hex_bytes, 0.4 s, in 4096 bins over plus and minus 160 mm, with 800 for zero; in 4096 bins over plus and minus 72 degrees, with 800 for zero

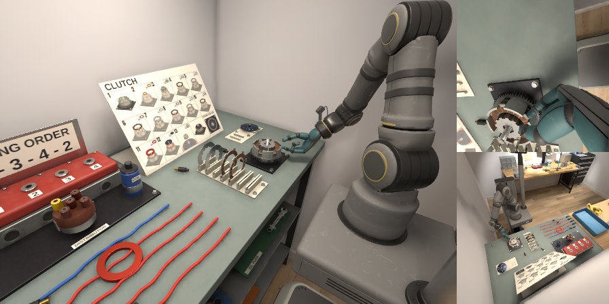R 210 385 714, -99 10 7, 10 99 -5, 7, tips 13 26 104, 13 53 105, 6 37 57. Base. Camera 452, 2 51 86, 100 -3 0

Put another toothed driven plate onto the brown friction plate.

7EA72E7AC7D9774767EFE7FE80E7FC80B7F07F97FE80881E800800800
